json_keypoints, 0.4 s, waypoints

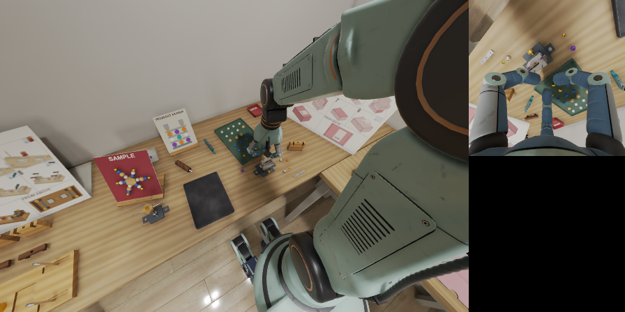R 303 -85 124, 0 0 -100, 92 39 0, 24, tips 0 -20 133, 17 10 132, -17 10 132. Base. Head -28 55. Camera 43 176 605, 51 -27 -82, -47 -88 0
{"arm": {"points": [303.3, -85.1, 243.6, 283.3, -93.4, 123.6, 323.4, -76.6, 123.6], "thumb": [0.0, -19.7, 132.6], "index": [17.2, 9.7, 132.3], "middle": [-17.0, 10.3, 132.3]}, "base": [0.0, 0.0, 0.000], "head": [-0.488, 0.961]}

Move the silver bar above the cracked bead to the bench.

{"arm": {"points": [296.4, -108.2, 226.1, 273.9, -109.7, 106.3, 317.6, -108.8, 106.0], "thumb": [0.0, -19.8, 132.5], "index": [17.3, 9.7, 132.2], "middle": [-17.1, 10.4, 132.3]}, "base": [-0.6, -0.4, 0.000]}
